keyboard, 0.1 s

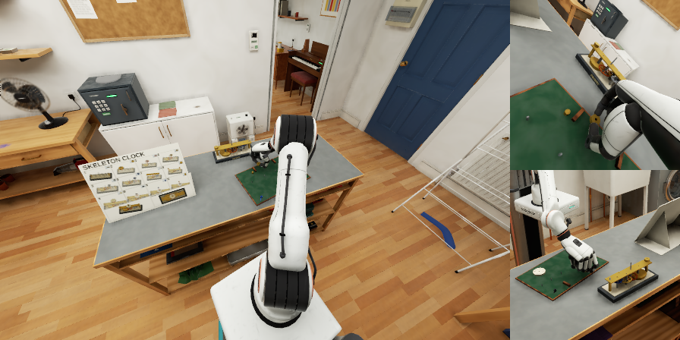R 28 754 782, 0 100 1, -72 0 70, 6, tips 25 48 154, 25 90 156, 9 62 94, -14 58 84, -31 58 76. Camera 783, 0 72 70, 100 0 0

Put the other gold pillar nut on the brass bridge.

> a5 r10 w14 e2 x6 middle 0 1 -1 ring 0 0 -1 little 0 0 -1
